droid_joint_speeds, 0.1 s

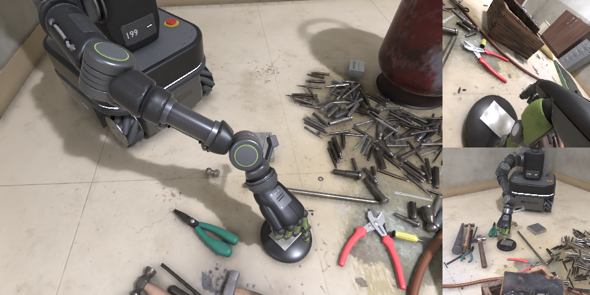R joints 86 15 61 45 73 34 -127, 701 -87 75, 8 -1 -100, 100 -4 8, 60, tips 16 -1 113, 17 100 109, 6 50 71, -12 46 63, -26 44 58. Torso joints 25. Camera 787 -365 672, -45 44 -77, 73 69 -3

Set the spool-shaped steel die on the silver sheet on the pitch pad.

[0.51, 0.42, -0.42, 1.43, -0.86, 0.34, 0.92, 0.46, 0.001, 0.036, 0.001, 0.000, -0.032, 0.011, 0.000, 0.000, 0.000, 0.000, 0.000, 0.000, 0.000, 0.000, 0.000, 0.000]
